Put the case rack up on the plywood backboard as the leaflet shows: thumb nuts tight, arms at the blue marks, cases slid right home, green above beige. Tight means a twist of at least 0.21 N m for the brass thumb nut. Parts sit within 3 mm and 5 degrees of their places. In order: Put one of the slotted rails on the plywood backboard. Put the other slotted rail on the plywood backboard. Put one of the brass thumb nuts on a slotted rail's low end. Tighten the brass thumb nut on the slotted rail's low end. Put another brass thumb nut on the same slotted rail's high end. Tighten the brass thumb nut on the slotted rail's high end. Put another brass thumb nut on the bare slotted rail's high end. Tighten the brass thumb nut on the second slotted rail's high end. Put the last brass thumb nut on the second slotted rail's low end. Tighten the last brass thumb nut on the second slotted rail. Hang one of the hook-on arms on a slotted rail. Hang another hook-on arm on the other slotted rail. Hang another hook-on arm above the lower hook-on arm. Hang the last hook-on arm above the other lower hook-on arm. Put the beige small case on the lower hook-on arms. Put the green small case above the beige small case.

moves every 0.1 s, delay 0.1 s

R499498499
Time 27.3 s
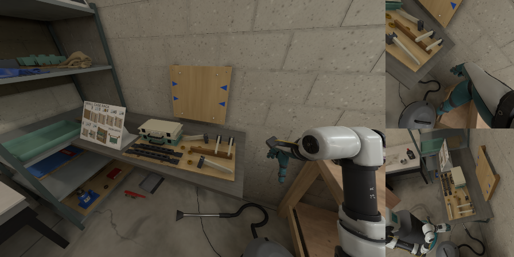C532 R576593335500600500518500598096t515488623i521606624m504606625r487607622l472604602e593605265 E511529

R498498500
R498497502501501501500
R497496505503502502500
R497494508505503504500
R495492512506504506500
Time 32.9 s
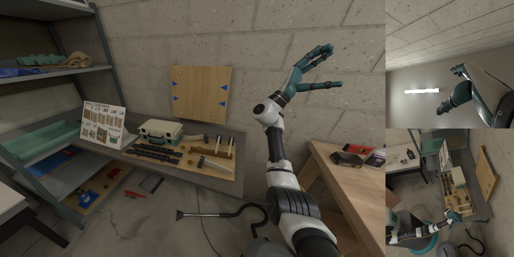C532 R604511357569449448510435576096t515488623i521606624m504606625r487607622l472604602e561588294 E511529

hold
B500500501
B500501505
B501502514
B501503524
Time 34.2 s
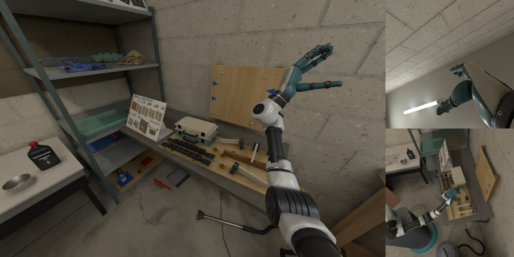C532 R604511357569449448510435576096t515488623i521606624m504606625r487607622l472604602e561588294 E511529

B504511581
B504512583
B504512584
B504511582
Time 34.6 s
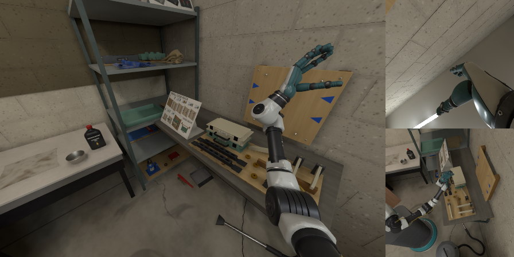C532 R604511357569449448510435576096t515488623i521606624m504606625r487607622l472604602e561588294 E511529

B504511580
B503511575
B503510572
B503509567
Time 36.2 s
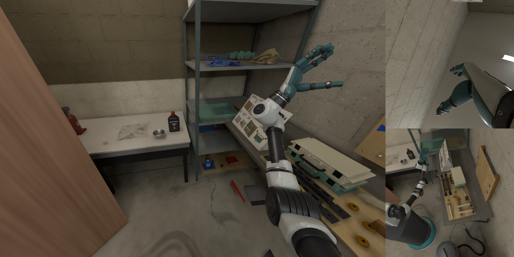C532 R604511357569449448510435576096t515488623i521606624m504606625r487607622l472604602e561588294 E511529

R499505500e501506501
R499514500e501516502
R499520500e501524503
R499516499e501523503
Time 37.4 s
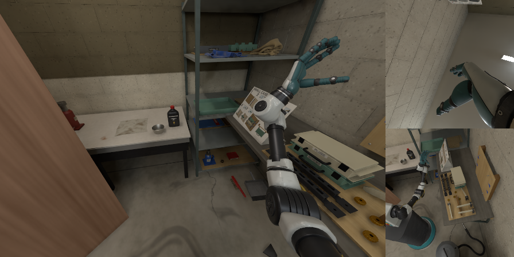C533 R603510354569449448510435576096t515488623i521606624m504606625r487607622l472604602e561589292 E511529

E457505
E422508
E390512
E367514
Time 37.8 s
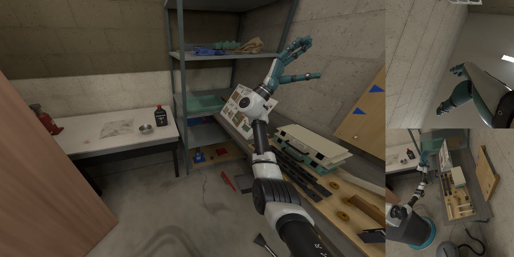C534 R584509368575449458499435576096t515488623i521606624m504606625r487607622l472604602e551588301 E503530

E356516
E358515
E373514
E400511
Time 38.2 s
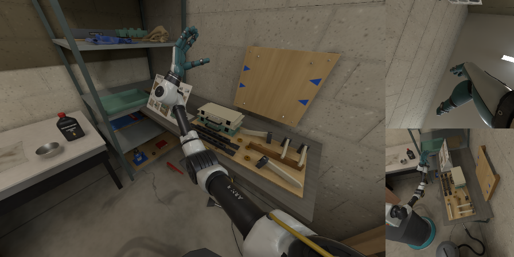C537 R494508392586449506458435563096t515488623i521606624m504606625r487607622l472604602e502587318 E469533

E436507
hold
hold
hold
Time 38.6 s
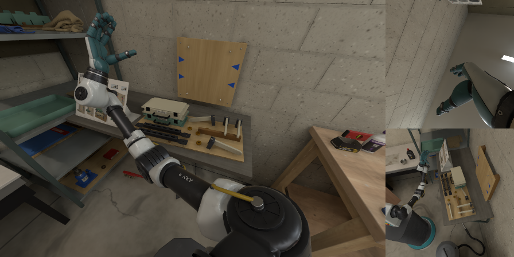C539 R438508381579449535439435545096t515488623i521606624m504606625r487607622l472604602e471587314 E450535

hold
hold
hold
R500507497497499504500t500503501i500497501m500496500r500497500l500498501
R500518497494497509500t500512501i500488501m500488500r500488500l500491505
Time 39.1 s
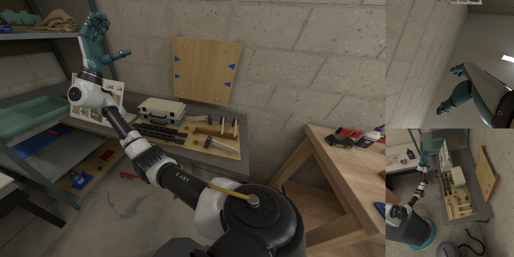C539 R436508380579450536438435544096t515488623i521606624m504606625r487607622l472604602e470587314 E449536

R500530499491496514500m500488500r500488500
R502537501489495518500t500512500i500488500m500488500r500489500l501493503
R504544503487495521500t500511500i500489500m500488500r500488500l501489503
R505548504486495522500t500513500i500488500m500488500r500488500l500488502
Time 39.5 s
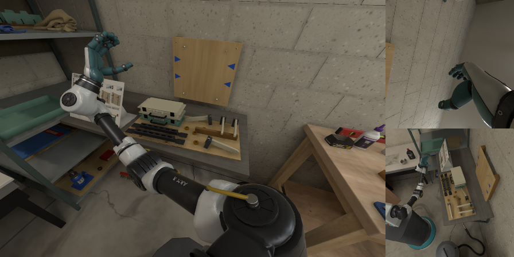C539 R437522381584472546449430550074t515502624i521591625m504592625r488593622l473593608e468589309 E449536

R506549504486495522500t500513500i500489500m500488500r500488500l499488501
R506549504485495523500t500511500i500489500m500488500r500488500
R506548505485496524500t500502500i500498500m500499500r500494500
R505548505485497524500t501515498i500492499m500496499r500495500l500497500
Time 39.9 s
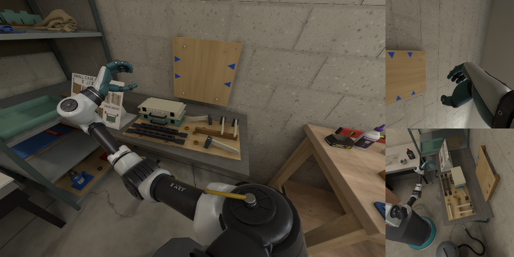C539 R439544384584509554468428562045t515516624i521577626m504576625r488577622l472579610e466592304 E449536

R505550506485498523500t500503500i500497500m500497500
R505549506485498523500t500499500i500499500m500498500
R505550507485498524500t500510498i500492499m500495500
R505549507486499523500t500499500i500499500m500499500
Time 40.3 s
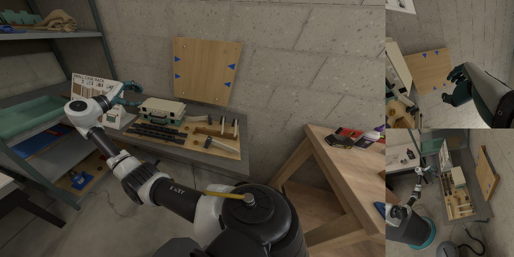C539 R441566387573546551488436575039t515520624i521574625m504575625r488574622l472576610e466594302 E449536

R505551507485500523500i500501500
R505550507485500523500
R505552507485500523500i500502500
R505551507485500523500
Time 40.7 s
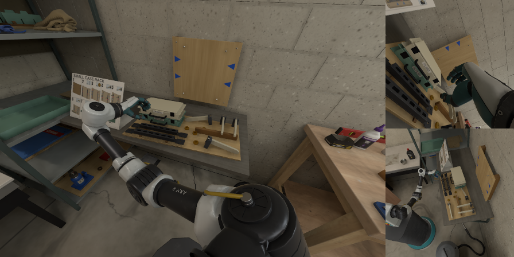C539 R442589390552576538506452587037t515521624i521573625m504573625r488574622l472576610e468598302 E449536

R505546507486501521500
R505540507488501519500
R504533505490501515500
R503524503493500511500
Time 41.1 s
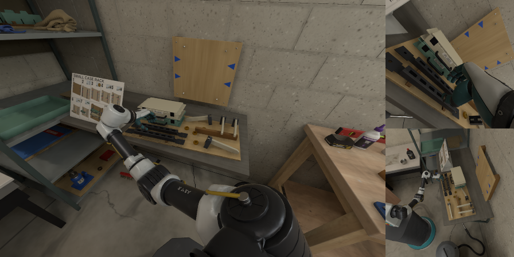C539 R443609393529593522517472595038t515520624i521573625m504573625r488574622l472576610e474602305 E449536

R502512501496500506500
hold
hold
hold
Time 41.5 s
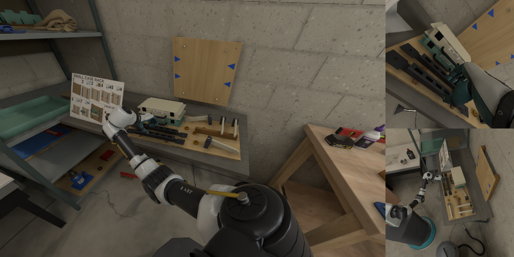C539 R443614394522596517519479596038t515520624i521573625m504573625r488574622l472576610e477604307 E449536

R500498499
R501504500
R504515502
R506523504
R506523504
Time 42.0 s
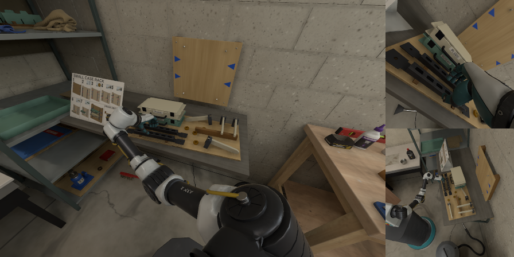C539 R443617394522596517519479596038t515520624i521573625m504573625r488574622l472576610e478605307 E449536

R505518503
R504514501
R503510500
hold
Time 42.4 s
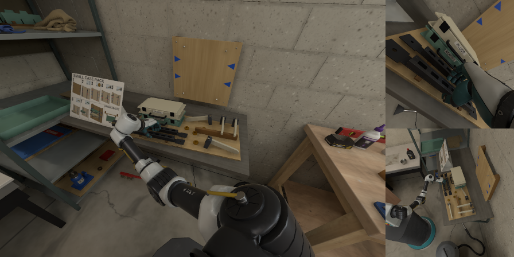C539 R445626396522596517519479596038t515520624i521573625m504573625r488574622l472576610e481608306 E449536

hold
hold
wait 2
R500497499
hold
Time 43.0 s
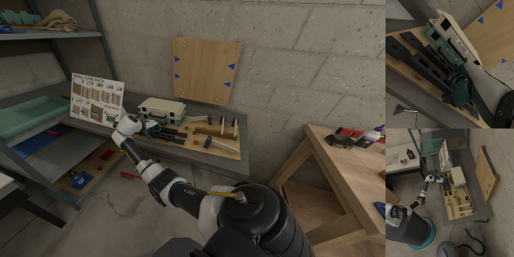C539 R446627396522596517519479596038t515520624i521573625m504573625r488574622l472576610e481608306 E449536

hold
R500498499
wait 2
R500499498497501501500
R500499498494501502500
R500498499491502502500
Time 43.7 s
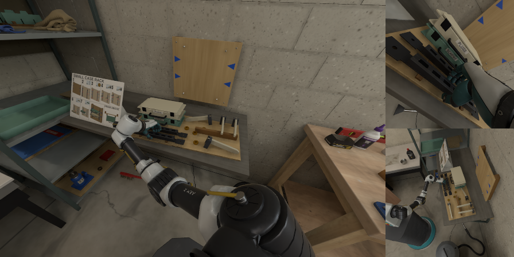C539 R445627396521596516520480596038t515520624i521573625m504573625r488574622l472576610e481607307 E449536

R501497499490502502500t500504500i500495500m500495500r500495500l500497500
R500497499493501502500
R501499498t500504500m500495500r500495500l500497500
Rt500504500i500501500m499500500r500495500l500496500
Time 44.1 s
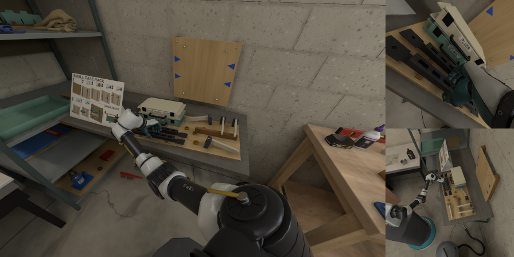C539 R445627396519598504522492597032t515523624i521570625m504570625r488570622l472574610e480603310 E449536

R500499498i500501500m500501500r500495500l500496500
Rt500503500r500499500l500496500
Rt500504500l500494499
R500498498t500503500i500498500m500499500r500498499l500497499
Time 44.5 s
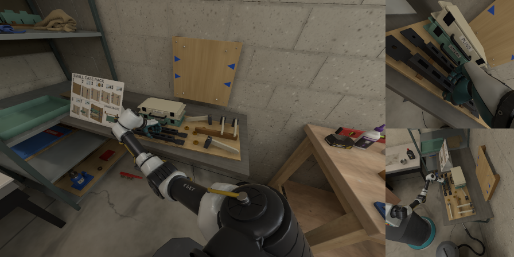C539 R445627396519598503522493597029t515526624i521570625m504570625r487567622l472570610e480603310 E449536

Rt501513497i500493499m500496499r500497499
Rt502522493i500488497m500493498r500496499
Rt502524491i499487497m500493498r500495499
Rt502525491i499486496m500492498l501499500
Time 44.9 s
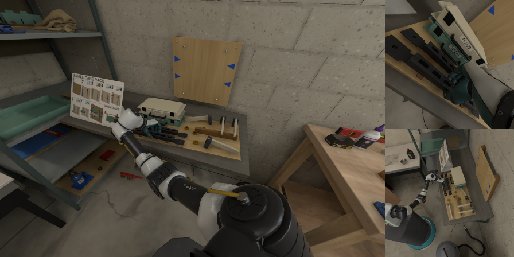C539 R445627396518598503522493597024t515529624i521568625m504568625r487568622l472567609e480604310 E449536

Rl501498500
Rr501495498
R500491498
R500479497
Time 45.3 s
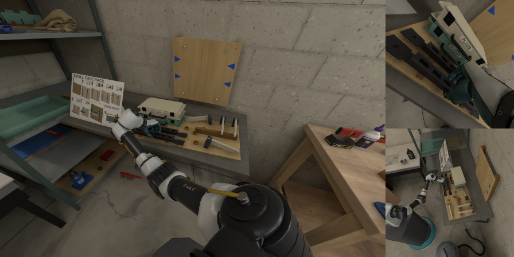C539 R445627396519598503522493597022t515530624i521567625m504567625r487567622l473565609e480604310 E449536

R504464499502502501500
R512454501506506503500r500498500
R524454506510510506500
R535461511515514509500
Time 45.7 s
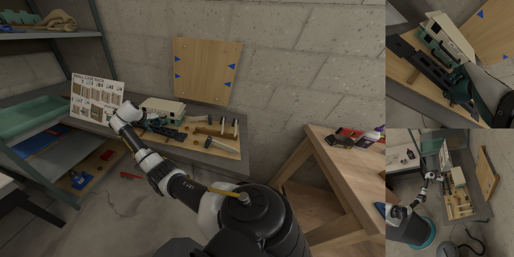C539 R448614396516598507527489595022t516530624i520567625m504567625r487566621l473565609e480602311 E449536

R542470514518516510500t500525491r500496499
R544473515519517511500
R544472515520517511500
R544472514520517511500
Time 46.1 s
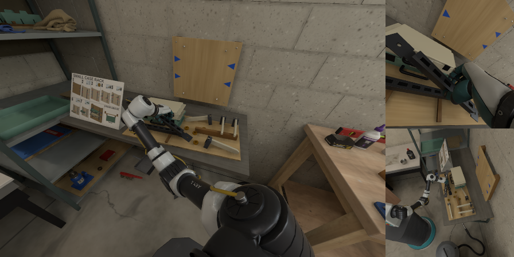C539 R464602403505596529550473582022t516530624i520567625m504567625r487566622l473565609e489606315 E449536

R544473513520517511500
R544473513520517511500
R545473513520517511500
R545473512520517511500
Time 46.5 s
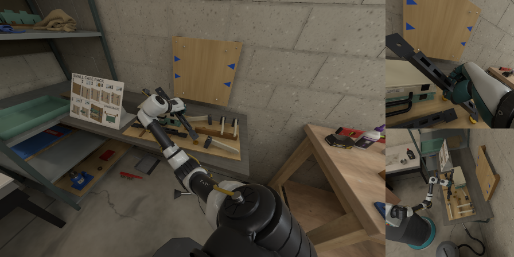C539 R482592410500584554572463558022t516530624i520567625m503567625r487566622l473565609e502609319 E449536

R546473511520517511500
R547473509519517511500
R549474508519518510500
R550473508520519510500t499525491
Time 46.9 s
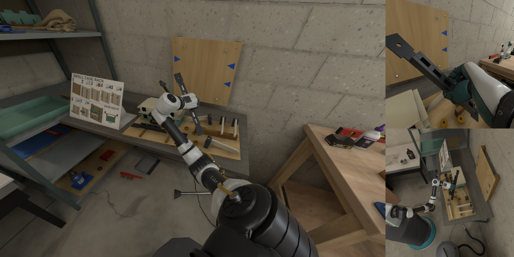C539 R500582416503567574589464529022t516530624i520567625m503567625r487566622l473565609e516608324 E449536

R549476508519519509500
R548478508520518510500
R547481507520518510500
R546484507521517510500
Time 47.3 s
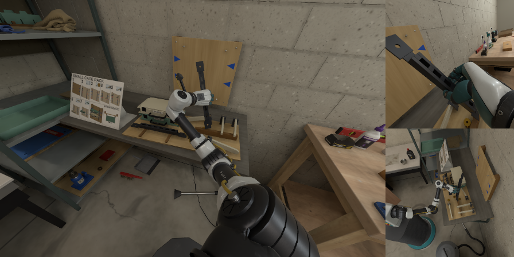C539 R521573421516546587596474496022t515530624i520567625m503567625r487567622l473565609e528604329 E449536

R544486507520516510500
R541488506519514509500
R535489505516512507500
R528491503512509505500
